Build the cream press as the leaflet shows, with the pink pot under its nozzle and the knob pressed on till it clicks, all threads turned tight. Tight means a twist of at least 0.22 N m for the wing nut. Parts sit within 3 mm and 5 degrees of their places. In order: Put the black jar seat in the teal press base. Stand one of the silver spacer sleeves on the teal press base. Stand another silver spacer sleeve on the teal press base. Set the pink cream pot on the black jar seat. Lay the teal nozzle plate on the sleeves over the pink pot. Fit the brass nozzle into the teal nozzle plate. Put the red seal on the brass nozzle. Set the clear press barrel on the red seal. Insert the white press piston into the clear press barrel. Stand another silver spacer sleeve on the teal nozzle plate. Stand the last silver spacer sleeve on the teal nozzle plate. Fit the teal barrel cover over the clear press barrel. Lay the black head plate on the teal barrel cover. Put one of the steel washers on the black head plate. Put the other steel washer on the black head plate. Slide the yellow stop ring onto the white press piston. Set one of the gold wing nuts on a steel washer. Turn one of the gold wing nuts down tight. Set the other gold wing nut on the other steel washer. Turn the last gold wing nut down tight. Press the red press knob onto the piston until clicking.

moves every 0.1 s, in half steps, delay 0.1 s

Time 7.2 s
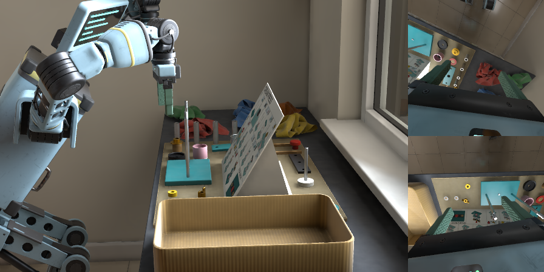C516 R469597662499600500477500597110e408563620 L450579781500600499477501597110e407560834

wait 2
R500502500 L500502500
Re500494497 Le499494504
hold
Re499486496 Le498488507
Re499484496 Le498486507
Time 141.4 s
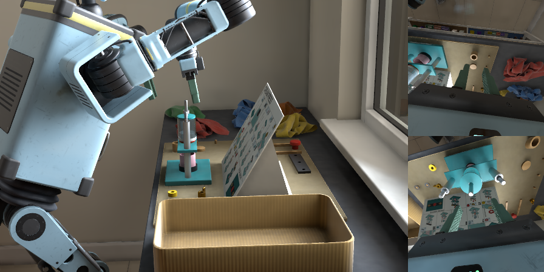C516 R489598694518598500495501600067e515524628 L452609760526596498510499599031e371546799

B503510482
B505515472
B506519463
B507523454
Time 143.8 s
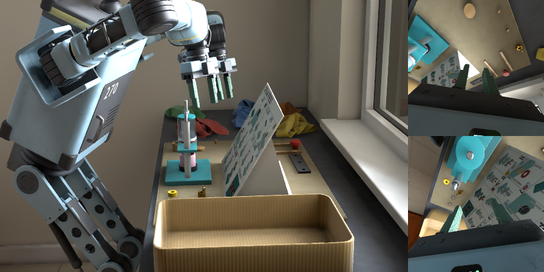C516 R496598676513598487566501575067e469524611 L515609749517596480577499564031e484546833

hold
hold
hold
R503502486 L504498499500490500500
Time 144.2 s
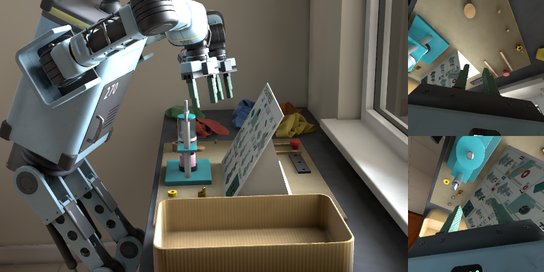C516 R496598676513598487566501575067e469524611 L515609749517596480577499564031e484546833

R507506468 L511496500500478500500
R515510441 L520494497500460497500
R521512418 L528494498500446497503
R522514406 L531492498500436497500
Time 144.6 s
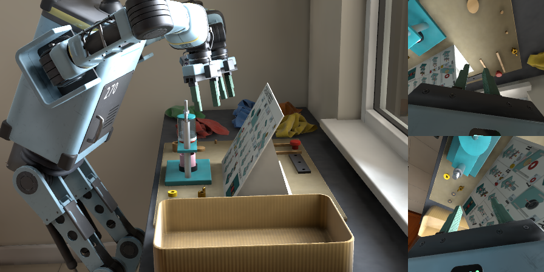C516 R499600665513598487566501575067e464527602 L519608749523596485556499583034e486545831

R524516404e456520437 L534490498500432497500e527478468
R524516401e454518441 L534490498500432497500e526476464
R525512400e453520446 L533490499500432497500e527478462
R524514401e455524451 L530492499500430497500e527482462
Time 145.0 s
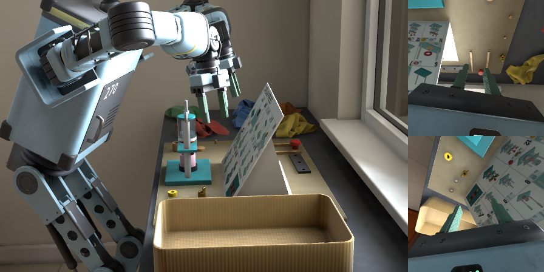C516 R505603644513598488566501575067e455532588 L526606749529596498509499600034e492540823

R525516403e458524457 L530492499500430497503e526484461
R525516403e459524461 L530490499499430499500e525486459
R525514403e462522467 L530490499500432497500e525486456
R525514403e466522471 L530490499500432497500e522484456
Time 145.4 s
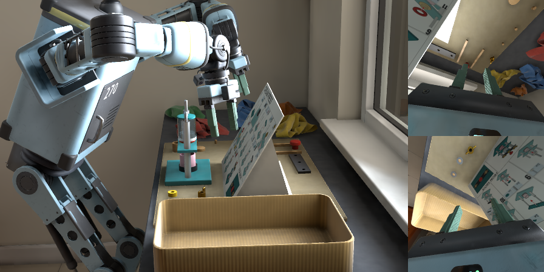C516 R511606623513598488566501575067e446537580 L532604748528595513459500591037e497537814

R524516401e472522477 L527492499501432499500
R522514406499498499500e476520481 L527490499501432499500
R521512415e480514486 L527490499501432499503
R515510435 L525490498501430499500
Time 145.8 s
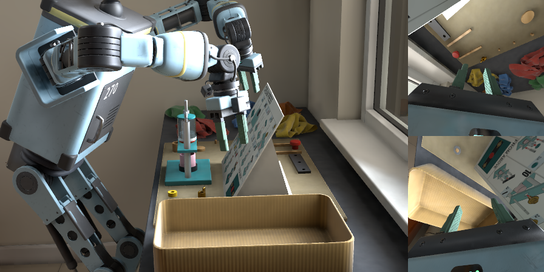C516 R516610603513598488565501576067e440542575 L538602748519595525419500559040e502535805

R512508458 L527490496503430497500
R506506480 L526494495503432497500
L523494495500432497500
R500498500 L521496493500432497500
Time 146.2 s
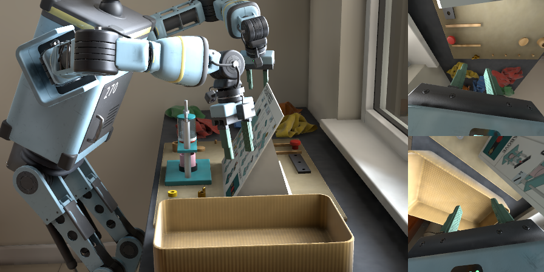C516 R517611597513598488565501576067e440543575 L543601747504594532401500511040e506535796

L521498493501432499503
L520504489501432499500
L520510486501432499500
L520518480501432499500e512514461
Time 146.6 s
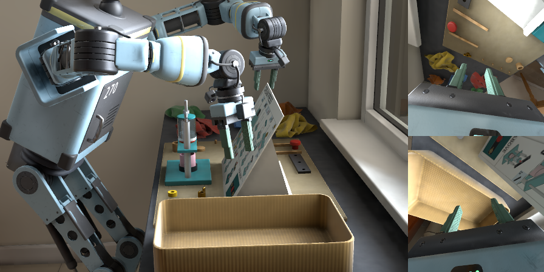C516 R517611597513598488565501576067e440543575 L548601745488594531408501461043e509538789

L520524478501432501500
L520528475501434501500
L519534473500432500503
L516540471500432500500
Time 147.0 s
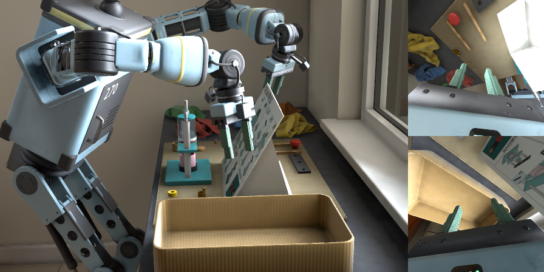C516 R517610597513598488565501576067e440543575 L552608740473594522439501421046e511544780

L516540471500432500500
L516540471500432500500
L517540469499432501500
L517542469499432501500
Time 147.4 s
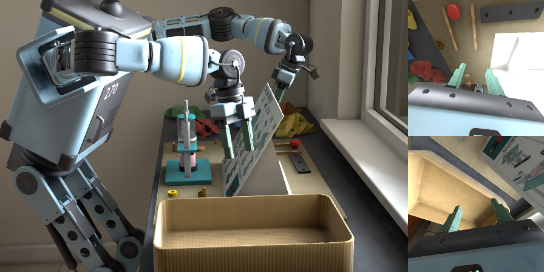C516 R517610597513598488565501576067e440543575 L555616734465593505486500401046e513552775

L517542469500432500504
L519540468500432500500
L520540469499432501500
L520540469499432501500
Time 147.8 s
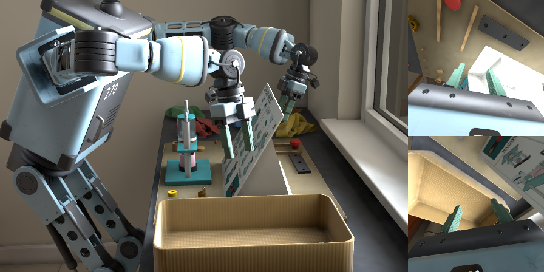C516 R517610597513598488565501576067e440543575 L559625727466593487536500407050e514558773

L522540471497432500500e503518506
L523540469497432500500e500514508
L524542471497430500503e500516511
L523542472497430503500
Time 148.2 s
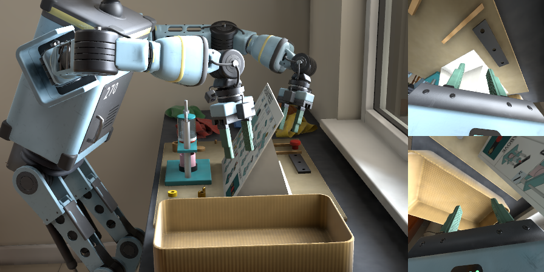C516 R517611597513598488565501576067e440543575 L564634720476593470577499436053e514562775

L524538473496430501500
L524542473499428501500
L526542475499430501500
L521540479497442500500
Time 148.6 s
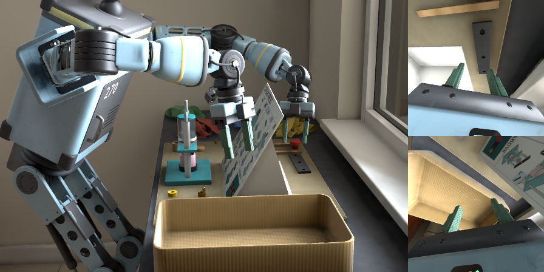C516 R517611597513598488565501576067e440543575 L570643715494592461599500484053e513565777

L516540485497458500500
L509532492500476500500
L504522496
hold
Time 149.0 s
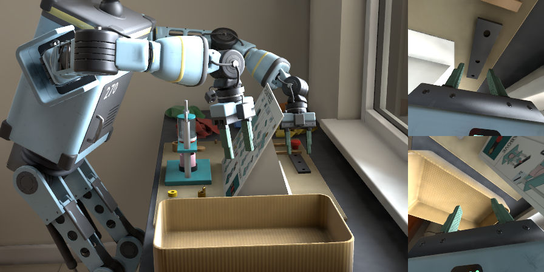C516 R517610597513598488565501576067e440543575 L572650713502592460600500504053e513568775

hold
L500500500
hold
L500502500
L500506500
L500512500
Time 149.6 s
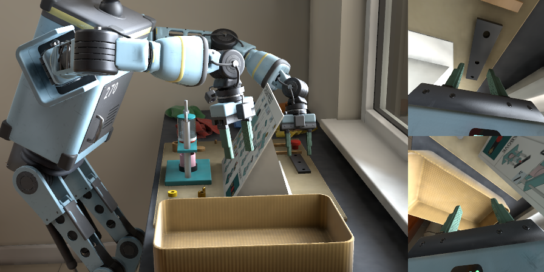C516 R517610597513598488565501576067e440543575 L572650713502592460600499504053e513569775

L501522499
L501526499
L500524500
L500516500
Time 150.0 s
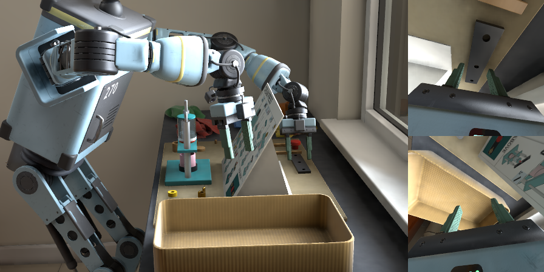C516 R517611597513598488565501576067e440543575 L572655712502592460600500504053e513573773

hold
L500502500
L500500500500500500478
hold
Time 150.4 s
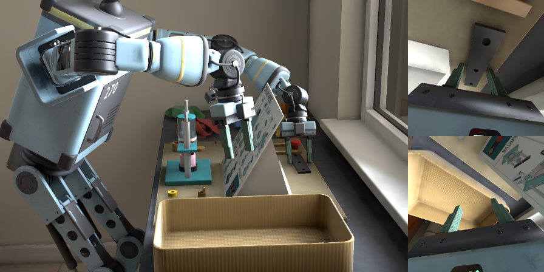C516 R517610597513598488565501576067e440543575 L572657712502592460600500504053e513573773

L500500500
hold
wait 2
L499488501
L498474507500502500500
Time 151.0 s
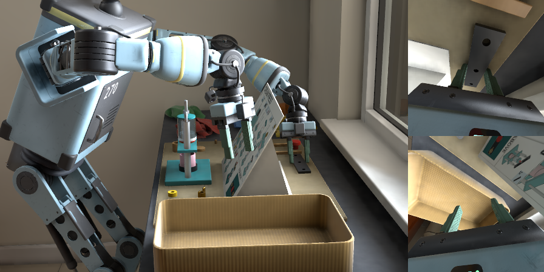C516 R517611597513598488565501576067e440543575 L572657712502592460600500504040e513573773

L495454521500512500500
L488440539500526500500
L482430559499546501500
L476428573500560503500
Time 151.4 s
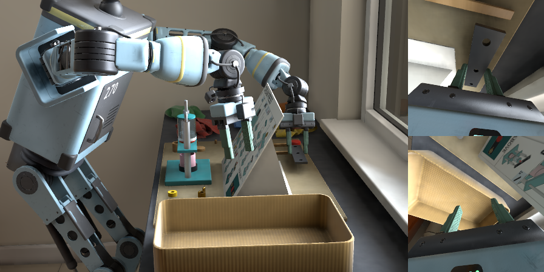C516 R517610597513598488565501576067e440543575 L570646718497592460600499490040e513565782

L471428579501566501500
L466426577500566500500
L458424572499566501500
L451424564500568503500e488456537
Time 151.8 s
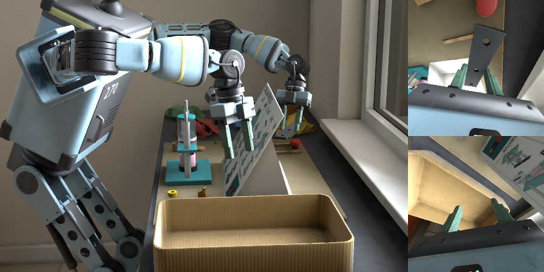C516 R517611597513598488565501576067e440543575 L564630735479592466584499446040e511558792

L441422554501568501500e487448535
L432422542501566501500
L423422527501564501500
L419426514500564503500
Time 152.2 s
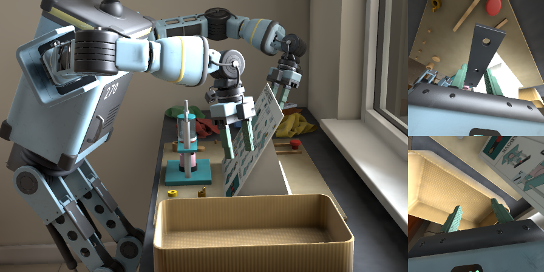C516 R517610597513598488565501576067e440543575 L551614745465592480549500413040e507548800

L417430500500564503500
L412434488500566503500
L411440475500566500500
L413448465500566500500e497462480
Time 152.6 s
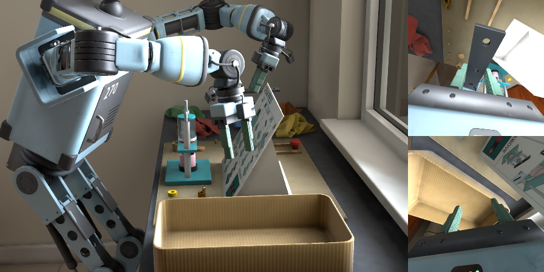C516 R517611597513598488565501576067e440543575 L533599744459591499503500400040e505540802

L414458455500566503500e503464463
L417466447500564503500
L420474441501562501500
L423480435500562500500
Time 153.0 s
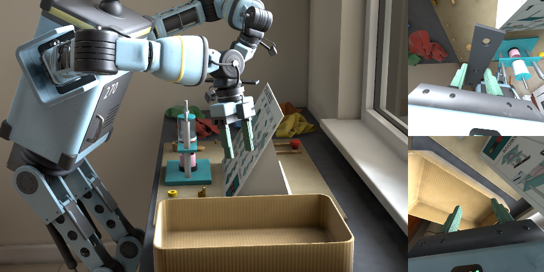C516 R517611597513598488565501576067e440543575 L515590733463591518456500410040e506533793

L427488428499564501500
L430494426499562501500e507482407
L435500421500560500500
L437504419500560500500
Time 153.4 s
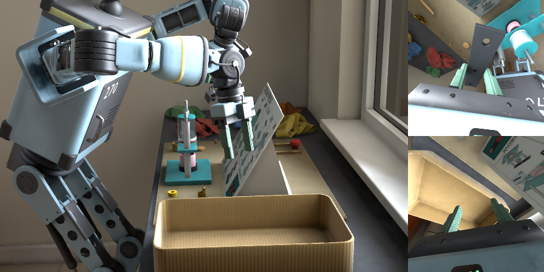C516 R517611597513598488565501576067e440543575 L500588717475591532420500440040e508529773

L440510419500562500500
L444514420499562501500e484500392
L453518429499554501500e473484406
L464522443500544500500e471482425
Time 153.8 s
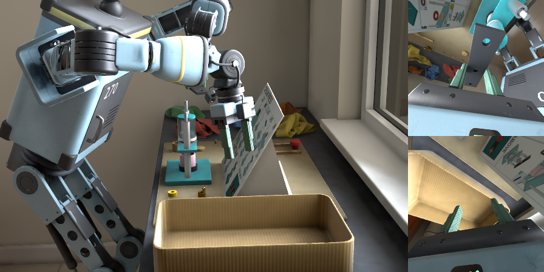C516 R517611597513598488565501576067e440543575 L487590700492591540402499482040e505528750

L478520466499526499500
L490516484
L497508497
L499502499
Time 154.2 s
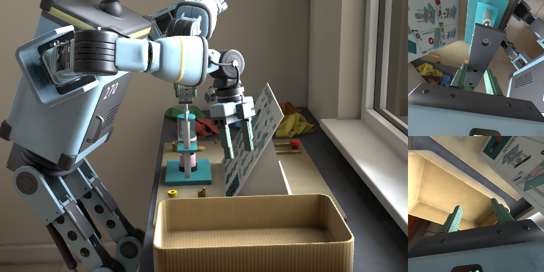C516 R517611597513598488565501576067e440543575 L483594693499592540400500498040e503528744

hold
hold
L501502501499500501500
L500506503
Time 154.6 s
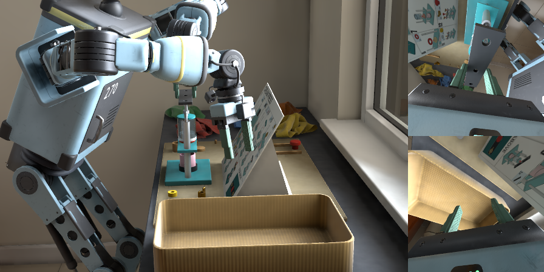C516 R517610597513598488565501576067e440543575 L483594693499592540400500498040e503528744

L499510501
L500512500
L500510500
L500508500
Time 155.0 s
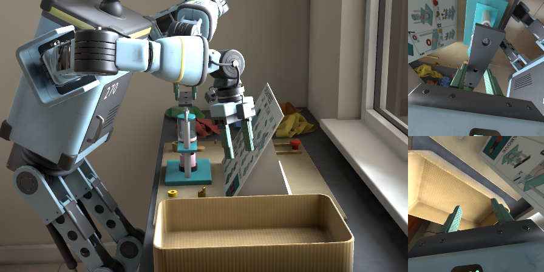C516 R517610597513598488565501576067e440543575 L483596693498592539400499498040e503530744

hold
hold
hold
L500506500
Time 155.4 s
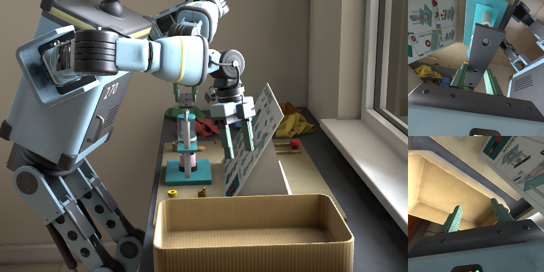C516 R517610597513598488565501576067e440543575 L483597693499592539400499498040e503530744

L500514500
L500522500
L500528500
L500536500
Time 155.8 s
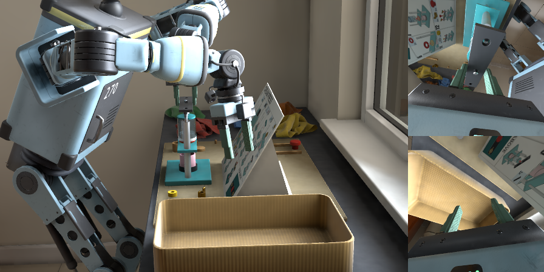C516 R517610597513598488565501576067e440543575 L483601693499592539400499498040e504532743

L500540500
L500530500
L500516500
L500506500
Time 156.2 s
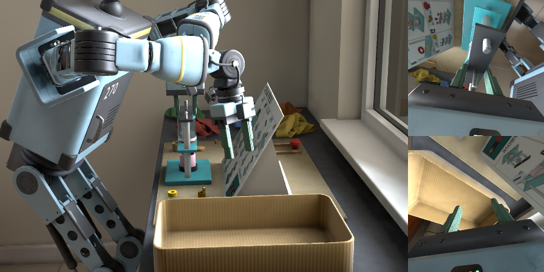C516 R517611597513598488565501576067e440543575 L483608693499592539400499498040e505536742

hold
hold
L500500500
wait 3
L500500500500500500512
hold
hold
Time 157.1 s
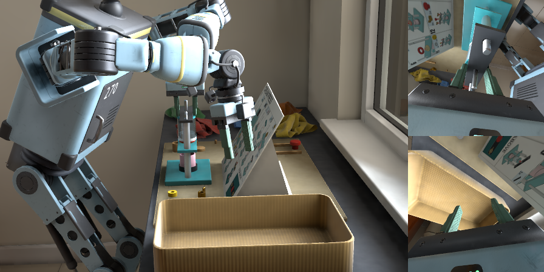C516 R517611597513598488565501576067e440543575 L483608693499592539400500498049e505536742

hold
R496504504501496501497 L500496500
R490514513500488503500 L500486500
R480528528501474504495 L499472501
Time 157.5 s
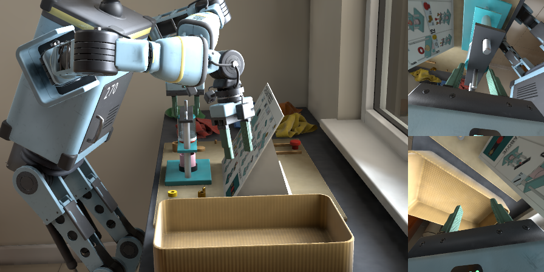C516 R516612599513599488562501578064e439543574 L483607693499592539400499498052e505535742

R465544548501456507500 L500456508
R454556559500442508495 L500456523499506501500
R450564566501434510500e501516496 L499478548497524503500
R445568570501432510494 L500506572494540503500
